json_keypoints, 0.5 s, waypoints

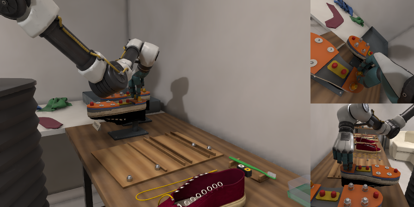R 551 -367 174, 0 0 -100, 78 62 0, 12, tips 15 29 124, 24 56 126, 6 56 125, -10 40 66, -21 39 60. Base. Camera -602 -577 418, 97 10 -24, 10 -99 -1
{"arm": {"points": [551.4, -367.3, 294.4, 538.7, -377.4, 174.4, 563.7, -357.4, 174.4], "thumb": [14.8, 28.8, 124.1], "index": [24.5, 56.2, 126.0], "middle": [6.2, 55.5, 125.5], "ring": [-9.8, 40.2, 66.1], "little": [-21.2, 38.7, 59.8]}, "base": [0.0, 0.0, 0.000]}

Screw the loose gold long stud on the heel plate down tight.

{"arm": {"points": [550.7, -368.2, 293.3, 541.3, -372.4, 173.4, 559.4, -363.9, 173.3], "thumb": [16.8, 46.1, 119.2], "index": [22.5, 47.6, 122.6], "middle": [5.4, 45.1, 121.6], "ring": [-9.8, 40.2, 60.9], "little": [-20.2, 38.9, 56.0]}, "base": [0.1, -0.1, 0.000]}
